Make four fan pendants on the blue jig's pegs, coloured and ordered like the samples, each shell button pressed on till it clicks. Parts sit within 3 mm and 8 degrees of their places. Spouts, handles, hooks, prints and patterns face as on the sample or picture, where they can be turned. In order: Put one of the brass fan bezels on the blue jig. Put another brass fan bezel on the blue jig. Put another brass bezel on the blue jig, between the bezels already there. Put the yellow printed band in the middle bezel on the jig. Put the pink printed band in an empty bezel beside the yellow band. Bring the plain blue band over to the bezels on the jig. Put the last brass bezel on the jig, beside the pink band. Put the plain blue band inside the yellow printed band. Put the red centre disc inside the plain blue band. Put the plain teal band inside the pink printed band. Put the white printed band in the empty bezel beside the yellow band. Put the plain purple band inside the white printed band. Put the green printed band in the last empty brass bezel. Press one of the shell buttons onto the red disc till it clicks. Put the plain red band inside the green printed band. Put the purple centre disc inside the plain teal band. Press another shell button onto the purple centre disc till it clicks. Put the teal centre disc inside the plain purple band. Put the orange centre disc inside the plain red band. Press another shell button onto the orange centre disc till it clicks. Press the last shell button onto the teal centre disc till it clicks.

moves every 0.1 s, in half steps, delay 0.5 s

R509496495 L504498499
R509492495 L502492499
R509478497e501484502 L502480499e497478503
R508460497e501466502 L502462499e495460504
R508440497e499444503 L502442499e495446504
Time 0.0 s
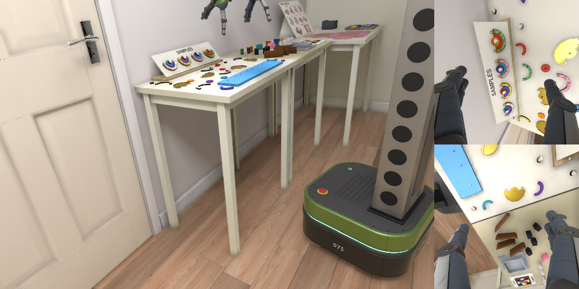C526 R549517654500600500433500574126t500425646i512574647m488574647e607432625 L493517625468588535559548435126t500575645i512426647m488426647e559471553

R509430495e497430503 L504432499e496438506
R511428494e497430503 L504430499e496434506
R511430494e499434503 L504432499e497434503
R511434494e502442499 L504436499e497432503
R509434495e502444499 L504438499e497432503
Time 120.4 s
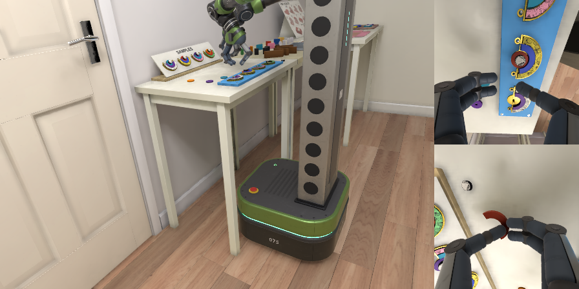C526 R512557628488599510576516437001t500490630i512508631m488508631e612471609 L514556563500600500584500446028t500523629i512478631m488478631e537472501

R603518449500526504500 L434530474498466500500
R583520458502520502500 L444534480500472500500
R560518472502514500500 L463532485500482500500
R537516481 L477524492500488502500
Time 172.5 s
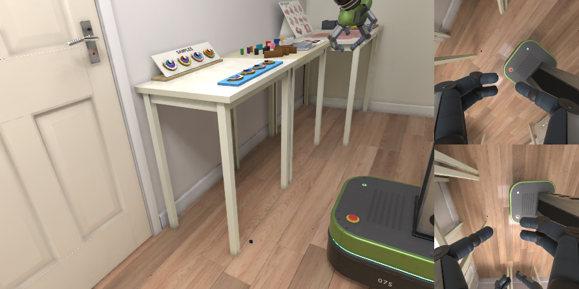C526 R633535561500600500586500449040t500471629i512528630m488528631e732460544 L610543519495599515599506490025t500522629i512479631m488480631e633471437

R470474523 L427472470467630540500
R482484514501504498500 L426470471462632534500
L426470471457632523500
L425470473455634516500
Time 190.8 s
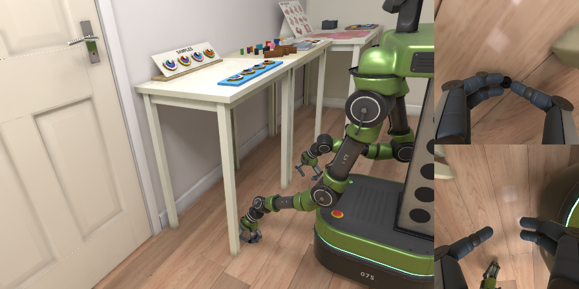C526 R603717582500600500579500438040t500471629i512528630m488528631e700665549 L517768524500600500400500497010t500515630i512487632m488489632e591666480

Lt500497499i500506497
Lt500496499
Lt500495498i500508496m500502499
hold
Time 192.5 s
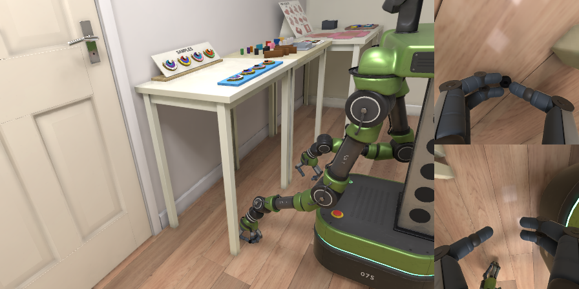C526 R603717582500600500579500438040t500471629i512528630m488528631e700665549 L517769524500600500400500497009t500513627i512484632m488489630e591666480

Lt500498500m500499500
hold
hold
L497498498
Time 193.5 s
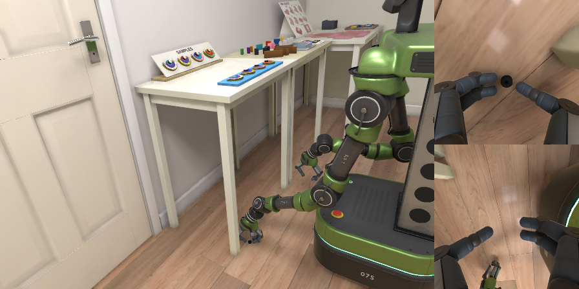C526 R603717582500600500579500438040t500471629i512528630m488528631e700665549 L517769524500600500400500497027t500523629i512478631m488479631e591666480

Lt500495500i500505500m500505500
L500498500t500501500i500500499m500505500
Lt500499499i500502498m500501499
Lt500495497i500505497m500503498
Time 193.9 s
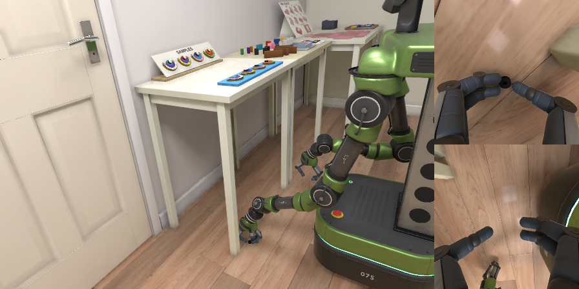C526 R603717582500600500579500438040t500471629i512528630m488528631e700665549 L516769524500600500400500497014t500516629i512484631m488485631e591666480

Lt500490495i500507497m500504497
Lt500491495
Lt500493496m500505497
Li500508496
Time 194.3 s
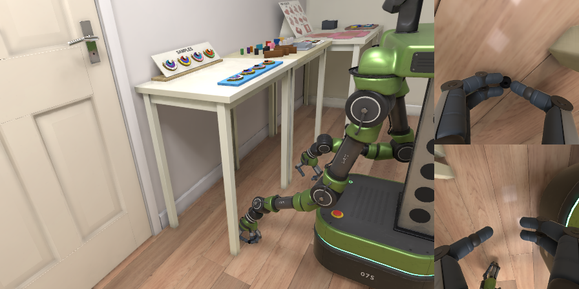C526 R603717582500600500579500438040t500471629i512528630m488528631e700665549 L516769524500600500400500497010t500515630i512486631m488489631e591666480

hold
Lt500494497
Li500509496m500505497
Lt500493496i500509495
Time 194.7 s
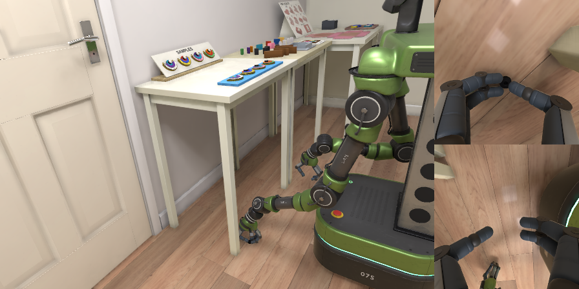C526 R603717582500600500579500438040t500471629i512528630m488528631e700665549 L516769524500600500400500497007t500511628i512486631m488489631e591666480

Lm500506497
Lt500492496i500510495
hold
L500500500
L500492500
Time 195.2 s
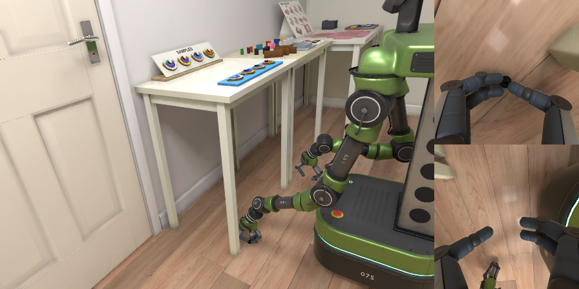C526 R603717582500600500579500438040t500471629i512528630m488528631e700665549 L516768524500600500400500497006t500511627i512486632m488490630e591666480

L500486500
L503480500
L508476496
L523458490
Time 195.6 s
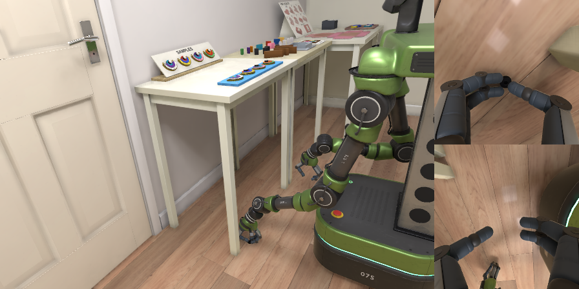C526 R603717582500600500579500438040t500471629i512528630m488528631e700665549 L516768524500600500400500497006t500511627i512486632m488489630e591666480

L539434482
L561400473
L581374463
L598358457t500491495i500512493m500502499
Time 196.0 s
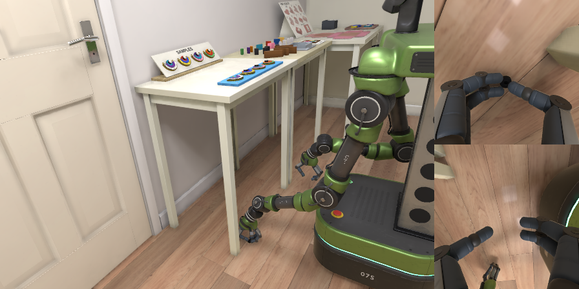C526 R603717582500600500579500438040t500471629i512528630m488528631e700665549 L516767524500600500400500497006t500511628i512486632m488490630e592666479

L606352453
L609360452i500514492m500499502
L605374454
L591398459
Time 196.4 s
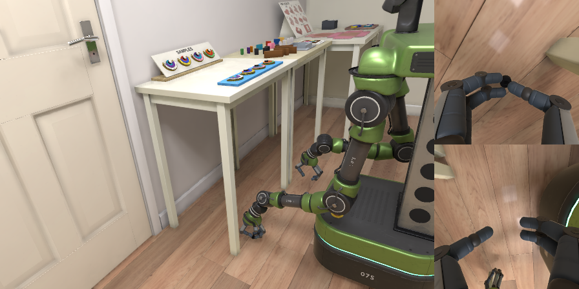C526 R603717582500600500579500438040t500471629i512528630m488528631e700665549 L523756521500600500400500497003t500510628i512485632m488494628e600668473

L574422466
L551448476
L531470486
L515484494501500498500
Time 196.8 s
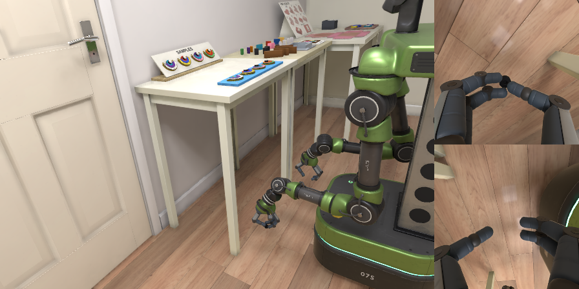C526 R603717582500600500579500438040t500471629i512528630m488528631e700665549 L538734514499600500400499497002t500509628i512485633m488495628e618669458

Lt500494497i500513493m500496504
Li500513492
Lm500495504
hold
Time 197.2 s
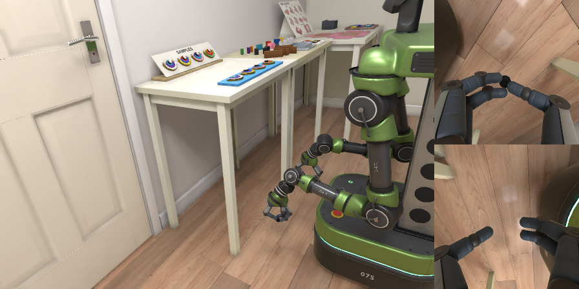C526 R603717582500600500579500438040t500471629i512528630m488528631e700665549 L550722509499600500400499497002t500509628i512485633m488495628e627667448

hold
R500498500 L500498500
R500492500e500494500 L500494500e500494500
R500484500e500484500 L500484500e500486500
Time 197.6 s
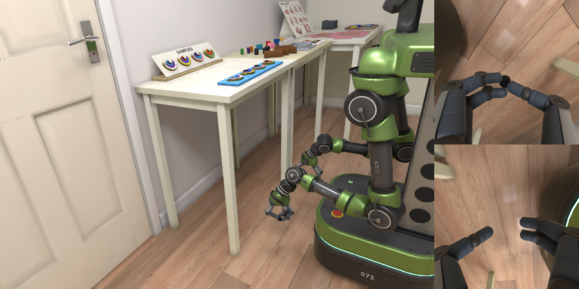C526 R603717582500600500579500438040t500471629i512528630m488528631e700665549 L551721508500600501400500497002t500509628i512485633m488495628e628666446

R500474500e500474500 L500474500e500474500
R500464500e500464500 L500464500e500464500
R500456500e500454500 L500456500e500454500
R500446500e500446500 L500446500t500494496i500514491e500448500
R500436500e500442500 L500438500e500444500
R500430500e500442500 L501432498e500442500
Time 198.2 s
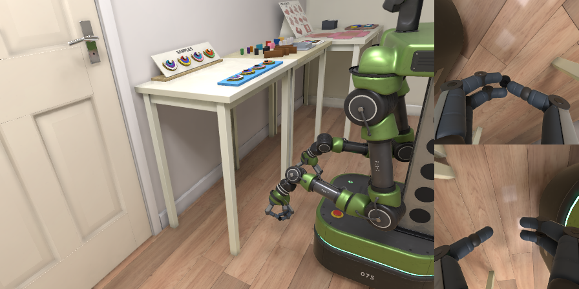C526 R603716582500600500579500438040t500471629i512528630m488528631e700664549 L551720508500600501400500497002t500509628i512485633m488495629e628666446

R501432498e500442500 L501432498e500442500
R501438498e500442500 L501436498e500442500
R500442500e500442500 L500440500e499442502
R500442500e500442500 L500442500e499442502
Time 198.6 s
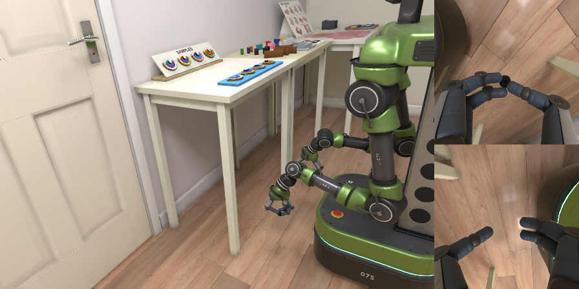C526 R603709582500600500579500438040t500471629i512528630m488528631e700658549 L551712509500600501400500497002t500509628i512485633m488495628e628659446

R500440500e500442500 L500442500e499442502
R500440500e500442500 L500440500e499442502
R500442500e500442500 L500442500e500442500
R500440500e500442500 L500440500e499442502
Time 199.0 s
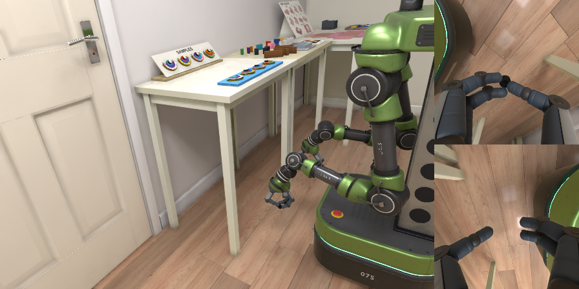C526 R603698582500600500579500438040t500471629i512528630m488528631e700649549 L551702508500600501400500497002t500509628i512485633m488495628e628650446

R500442500e500442500 L500442500e500442500
R500442500e500442500 L500442500e500442500
R500442500e500442500 L500440500e500442500
R500442500e500442500 L501442498e500442500
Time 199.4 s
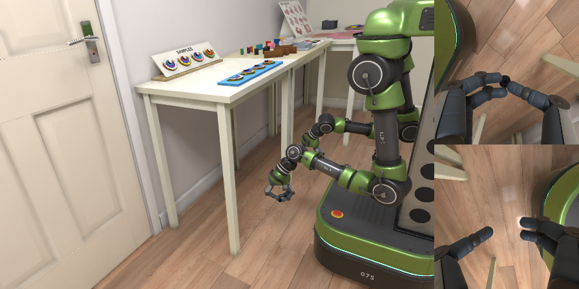C526 R603689582500600500579500438040t500471629i512528630m488528631e700640549 L551693508500600501400500497002t500509628i512485633m488495628e628641447

R500442500e500442500 L501442498e500442500
R501440498e500442500 L501440498e500442500
R501442498e500442500 L500442500e499442502
R501442498e501442498 L500442500e499442502
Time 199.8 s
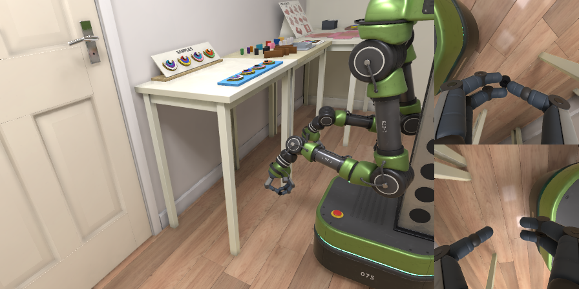C526 R603680582500600500579500438040t500471629i512528630m488528631e700630549 L551684508500600501400500497002t500509628i512485633m488495628e628632447

R502442501e500442500 L500442500e499442502
R502442501e500442500 L500442500t500493495e499442502
R500440500e500442500 L500440500e499442502
R500440500e500442500 L500440500e500442500
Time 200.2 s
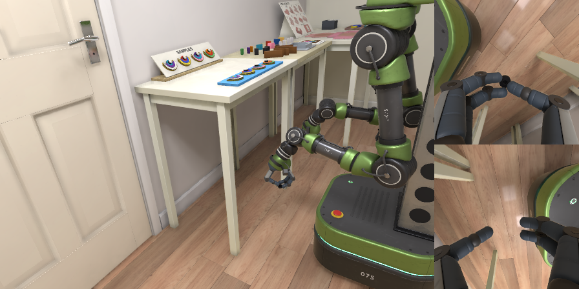C526 R603671582500600500579500438040t500471629i512528630m488528631e700622549 L551675508500600501400500497002t500509628i512485633m488495628e628623446

R500444500e500442500 L500444500e500442500
R500442500e500442500 L500442500e500442500
R500442500e500442500 L501442498e500442500
R501440498e500442500 L501440498e500442500
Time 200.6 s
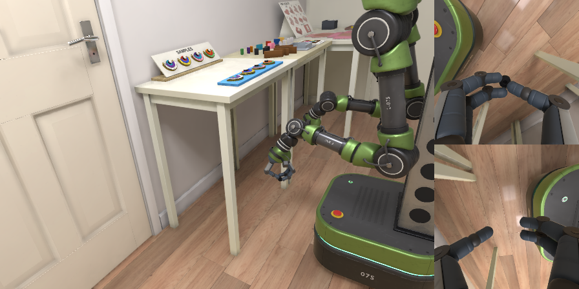C526 R603662582500600500579500438040t500471629i512528630m488528631e700612549 L551666508500600501400500497002t500509628i512485633m488495629e628614447

R501442498e500442500 L503444500e500442500
R501442498e500442500 L502442501e499442502
R500442500e500442500 L500442500e499442502
R500442500e500442500 L500442500e499442502
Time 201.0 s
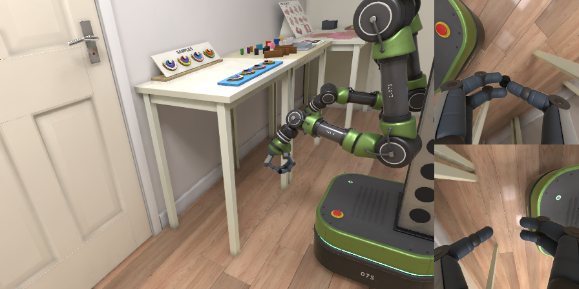C526 R603653582500600500579500438040t500471629i512528630m488528631e700603549 L551657508500600501400500497002t500509628i512485633m488495629e628605447

R500444500e500442500 L500444500e500442500
R500448500e500442500 L500448500e500442500
R500454500e500442500 L501454498e500442500
R500464500e500452500 L501462498e500454500
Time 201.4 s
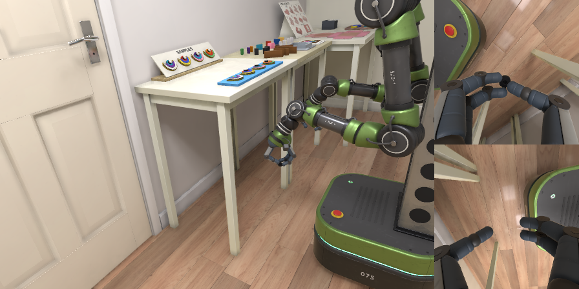C526 R603644582500600500579500438040t500471629i512528630m488528631e700594549 L551648508500600501400500497002t500509628i512485633m488495629e628596446

R501474498e500466500 L501474498e500468500
R503484500 L500484500
hold
hold
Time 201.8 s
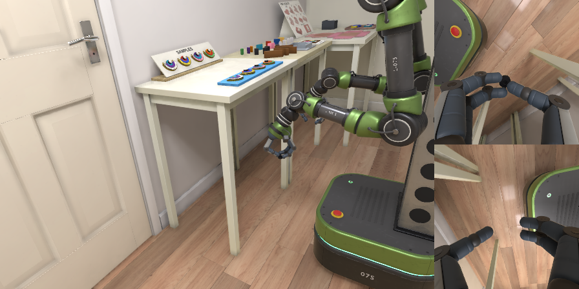C526 R603636582500600500579500438040t500471629i512528630m488528631e700585549 L551640509500600501400500497002t500509628i512485633m488495629e628587447

R500496500
hold
hold
hold
